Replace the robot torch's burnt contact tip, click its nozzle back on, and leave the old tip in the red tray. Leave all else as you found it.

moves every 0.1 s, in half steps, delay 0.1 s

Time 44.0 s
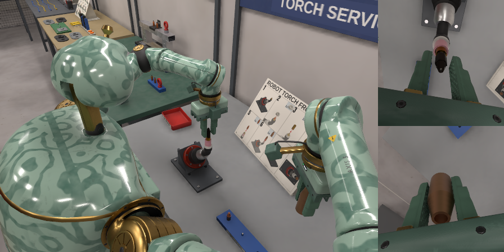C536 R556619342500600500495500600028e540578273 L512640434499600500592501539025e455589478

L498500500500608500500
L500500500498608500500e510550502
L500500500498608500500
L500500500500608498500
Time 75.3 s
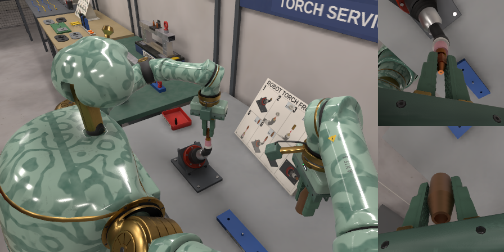C536 R556619342500600500495500600028e540579273 L511640434500600500586500449012e458603478

L500498498498608500500e507528496
L500498498498608500500e505514497
L500498498500608500500e502504499
L500498498500608500500e500500500
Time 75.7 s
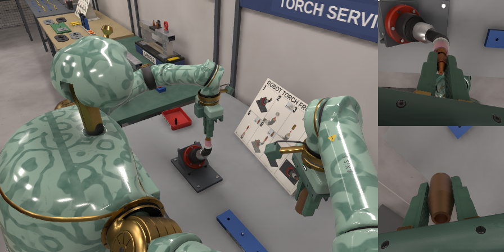C536 R556619342500600500495500600028e540579273 L511640434500600501520501402012e459607478

L500498498498606500500e500500500
L500498498500608500500e500500500
L500498498500608500500e500498500
L500498498498608500500e500498500
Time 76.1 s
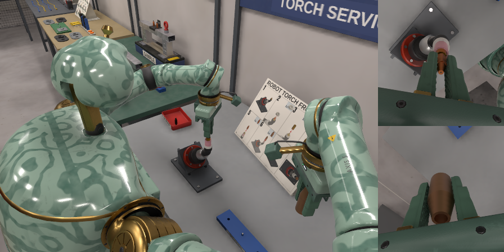C536 R556619342500600500495500600028e540578273 L511640435500600500441500419012e459607478

L500498498500608500500
L500498498500604500500
L500498498498572500500
hold
